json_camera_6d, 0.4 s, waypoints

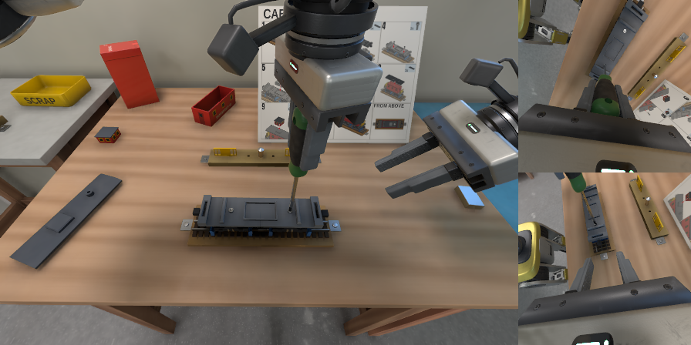R 201 6 337, -71 45 54, 5 -74 67, 43. L 55 -29 280, 1 66 75, -28 -72 64, 32. Base. Head 0 48. Camera 387, 0 -67 -74
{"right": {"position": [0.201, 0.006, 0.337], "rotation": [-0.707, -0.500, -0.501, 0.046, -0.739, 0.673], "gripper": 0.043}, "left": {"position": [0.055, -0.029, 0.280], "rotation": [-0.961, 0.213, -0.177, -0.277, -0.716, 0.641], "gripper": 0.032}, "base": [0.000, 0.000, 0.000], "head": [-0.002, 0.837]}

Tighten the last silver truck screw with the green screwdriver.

{"right": {"position": [0.201, 0.006, 0.337], "rotation": [-0.707, -0.500, -0.501, 0.046, -0.739, 0.673], "gripper": 0.043}, "left": {"position": [0.054, -0.039, 0.270], "rotation": [-0.943, 0.248, -0.222, -0.333, -0.705, 0.626], "gripper": 0.022}, "base": [0.000, 0.000, 0.000], "head": [-0.002, 0.837]}
